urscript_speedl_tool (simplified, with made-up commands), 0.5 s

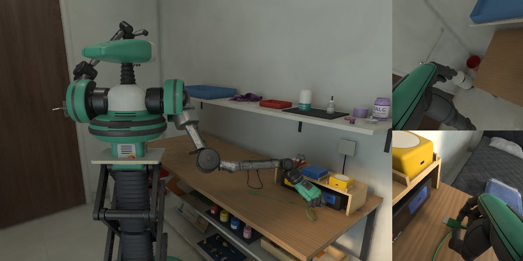R 503 599 976, 27 93 23, 63 1 -78, 5, tips 18 33 106, 18 60 108, 6 45 63, -10 43 56, -22 42 51. L -363 10 1590, 0 100 0, -2 0 -100, 96, tips 15 12 123, 21 -106 124, 4 -106 125, -13 -107 122, -28 -104 102. Base. Camera 636, 0 26 97, 100 1 0

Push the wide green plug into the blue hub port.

right: speedl(in_tool([0.014, 0.007, 0.011, -0.02, 0.00, 0.06]), a=5)
right: rq_move(248)
right: set_thumb([-0.002, -0.005, 0.001])
right: set_index([-0.001, 0.004, 0.000])
right: set_middle([0.000, -0.002, 0.007])
right: set_ring([0.000, -0.002, 0.005])
right: set_little([0.001, -0.002, 0.004])
left: speedl(in_tool([0.000, 0.000, 0.000, 0.00, 0.00, 0.00]), a=5)
left: rq_move(0)
left: set_thumb([0.000, 0.000, 0.000])
left: set_index([0.000, 0.000, 0.000])
left: set_middle([0.000, 0.000, 0.000])
left: set_ring([0.000, 0.000, 0.000])
left: set_little([0.000, 0.000, 0.000])
set_base([0.000, 0.000, 0.000])
